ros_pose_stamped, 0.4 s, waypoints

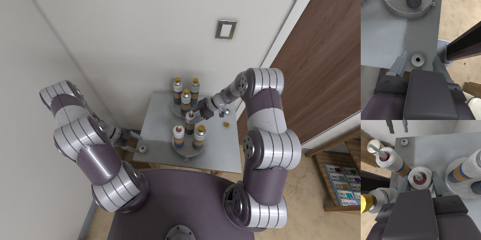R 456 2 185, -14 69 -71, 98 18 -1, 58. L 311 280 78, 0 -70 -71, -100 0 -1, 68. Base. Camera 12 10 837, 54 6 -84, 12 -99 0
right_pose: {position: {x: 0.4559, y: 0.0015, z: 0.1847}, orientation: {x: -0.592, y: -0.709, z: -0.241, w: 0.297}}
right_gripper: {position: 0.0575}
left_pose: {position: {x: 0.3112, y: 0.2801, z: 0.0780}, orientation: {x: 0.652, y: -0.656, z: 0.271, w: 0.267}}
left_gripper: {position: 0.0681}
base: {forward: 0.0000, left: 0.0000, turn_left: 0.000}

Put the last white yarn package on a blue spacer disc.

right_pose: {position: {x: 0.4562, y: 0.0014, z: 0.1848}, orientation: {x: -0.592, y: -0.709, z: -0.240, w: 0.297}}
right_gripper: {position: 0.0705}
left_pose: {position: {x: 0.3113, y: 0.2800, z: 0.0781}, orientation: {x: 0.652, y: -0.656, z: 0.271, w: 0.267}}
base: {forward: 0.0001, left: 0.0001, turn_left: 0.000}
